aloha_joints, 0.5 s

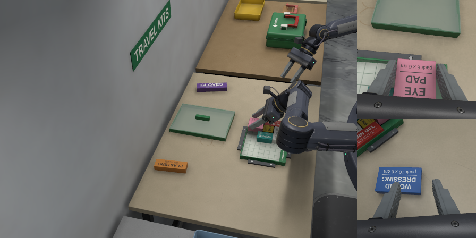R joints 92 57 93 123 122 -43 -29, 421 -252 100, 46 54 -70, 77 -64 0, 46. L joints 15 74 62 112 52 -82 98, 526 4 50, 69 -1 -72, -1 -100 0, 57. Torso joints 460. Base. Camera 398 1289 1117, 25 -73 -63, -96 -28 -6
[0.261, 1.285, 1.086, 1.948, 0.910, -1.429, 1.712, 0.52, 1.606, 0.993, 1.619, 2.143, 2.132, -0.748, -0.503, 0.41, 0.460, 0.000, 0.000, 0.000]

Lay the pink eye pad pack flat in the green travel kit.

[0.261, 1.309, 1.058, 1.946, 0.878, -1.420, 1.731, 0.51, 1.606, 0.993, 1.619, 2.143, 2.132, -0.748, -0.503, 0.41, 0.460, 0.000, 0.000, 0.000]
